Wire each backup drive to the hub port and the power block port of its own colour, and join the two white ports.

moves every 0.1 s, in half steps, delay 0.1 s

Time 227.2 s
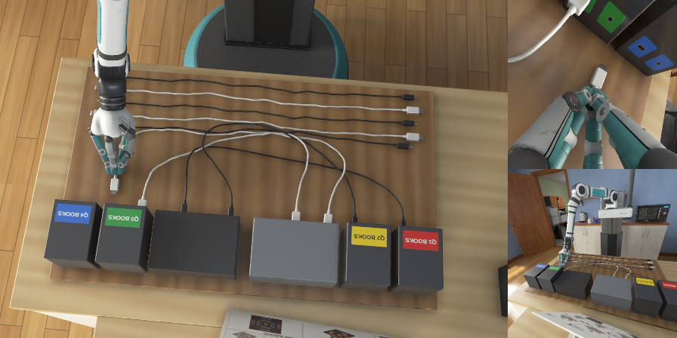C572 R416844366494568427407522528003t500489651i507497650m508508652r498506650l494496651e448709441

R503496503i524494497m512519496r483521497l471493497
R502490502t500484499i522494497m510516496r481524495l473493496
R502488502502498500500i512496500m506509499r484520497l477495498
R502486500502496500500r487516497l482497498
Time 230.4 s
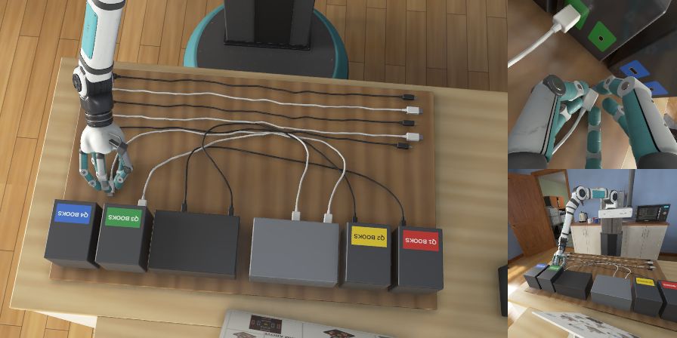C572 R414844356504569428404522516025t500479646i520493647m512517647r491518646l482490646e448714440

R502510502t500501499i497501498m498497498r499495499l501505499
Rt500505498i493502496m495494496r502491497l506506498
Rt500507496i489503494m493491494r505487495l511508495
Rt500507496i490503494m494491494r504486493l510509494
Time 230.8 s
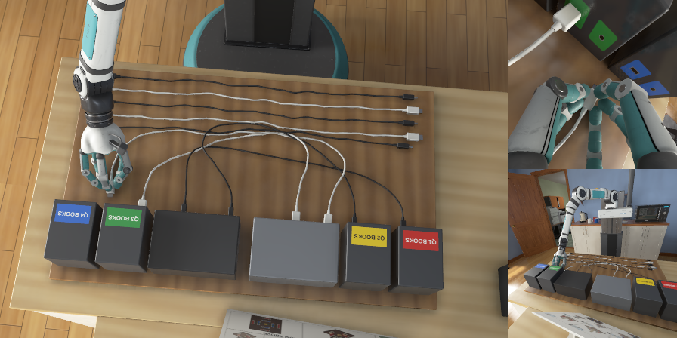C572 R414844356504569428404522516018t500482645i515495644m508512644r494518645l485489645e448714440

Rm496494496r502487495l508509495
Rt500499500i500501500m499499499r499491497l503508497
R500502500t500496502i506499503m503505503r495496500l498506501
R500492500496502501500t500496502
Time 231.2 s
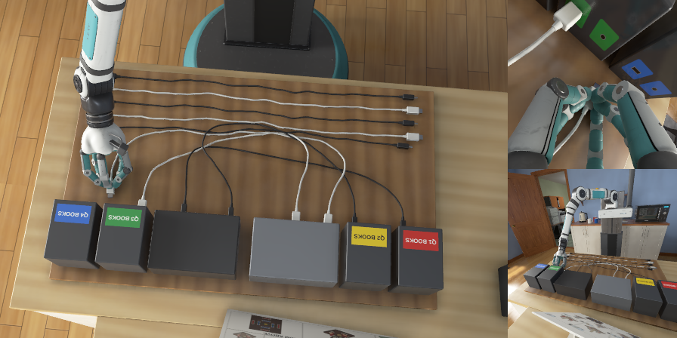C572 R414844356504569428404522516012t500485643i510495642m506508642r496517645l487489644e448715440

R500480502494506501500i504500502l498506500
R498470502488508503500t500502499i497502498m498498498r500490496l505507496
R492462502484510503500t500506497i492503495m495493495r504486493l511509493
R482468500487510505500
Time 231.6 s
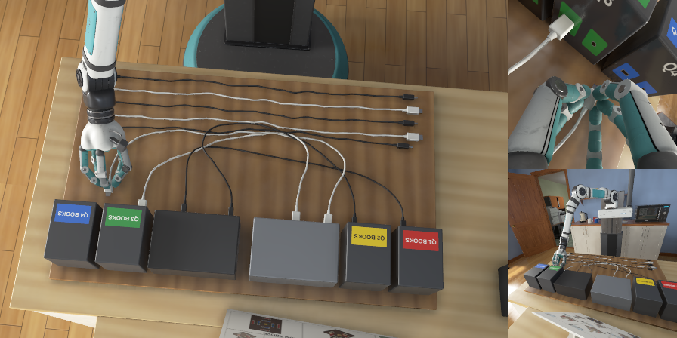C572 R414840356500565424404522519016t500483644i513496643m507510643r493518645l484490645e448712440

R473476498489508504500i495502497
R476488491494506501500t500499501i500501501m501500501r499491497l504508498
R483496485t500495503i506499504m504505504r496495500l498506501
R492502481m504504503l498506500
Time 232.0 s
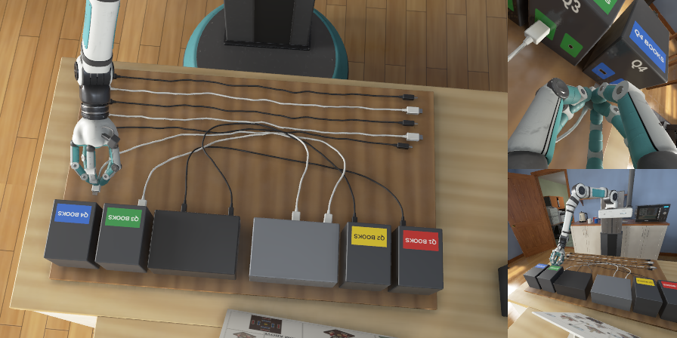C572 R408835354494560420405521523012t500485643i510496642m505508642r495517645l486489645e448710441

R496506482t500498501i502500501m502502501r498493498l501507498
R499504488t500504498i495502497m497496497r502488495l508508495
Rt500506496i492503495m495493495r504487493l511509493
Rt500505497m496494496
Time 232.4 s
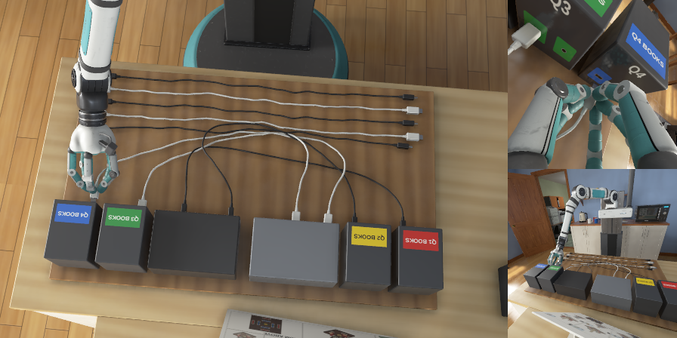C572 R408836351494560420405521523016t500483645i513496644m507510643r493517646l484490646e448712440

hold
Rt500496502i505499502m503504502r496495499l499506499
R502502502t500495503i506499503m504505503l498506500
R503506495t500496502
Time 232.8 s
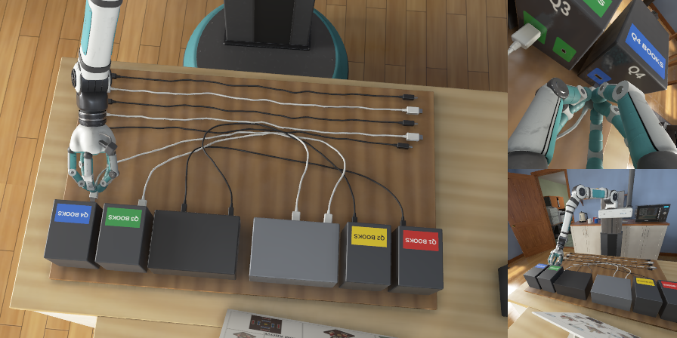C572 R407835351494560420405521523014t500485644i511495642m506509642r494518645l485489645e448712440

R505508487500502498500t500501499i498501499m499498499r500491496l505507497
R503506485t500506497i492503496m495493496r504487494l511509494
R500502490
R500502492
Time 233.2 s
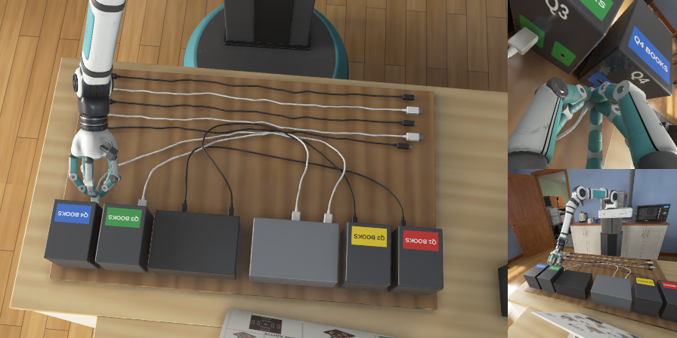C572 R408837348494560420406522524012t500486643i510496642m506508642r495517645l486489645e449714439

R500502492t500499500i500501500m501500500r499491497l504508497
R501500494498500500500t500495502i506499503m504505503r496495500l498505500
R499498496494500501500
R502496498492500502500t500498501i502500501m502502501r498493498l501506499
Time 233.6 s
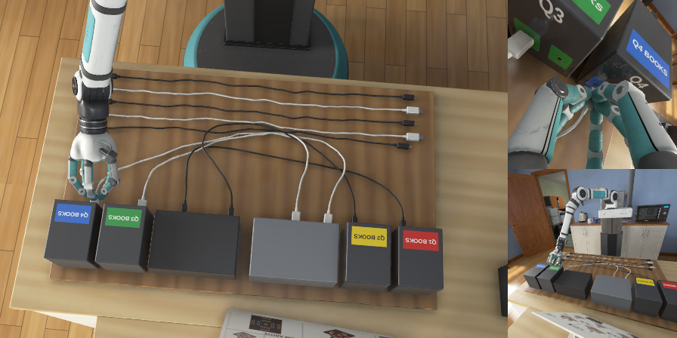C572 R408836346494559420405522524015t500484644i512495643m507510643r494518646l485489645e449715438

R500496498492500502500t500504499i495502497m497496498r502489495l508508496
R500496498494500501500t500506497i492503495m495493496r504487493l510509494
R500496498494500499500
hold
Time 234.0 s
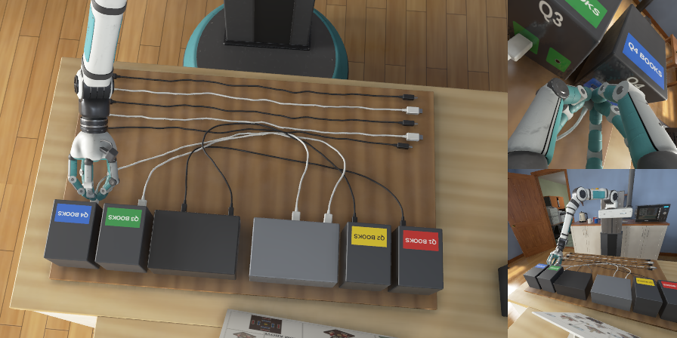C572 R408836346493555417405523523011t500486643i510496642m505508642r494517645l486489645e449716439

Rt500499501i500501500m501500500r500491497l504508497
Rt500495503i506499503m504505503r496495500l499506500
hold
Rt500498501i502500501m502501501r499493498l502507499
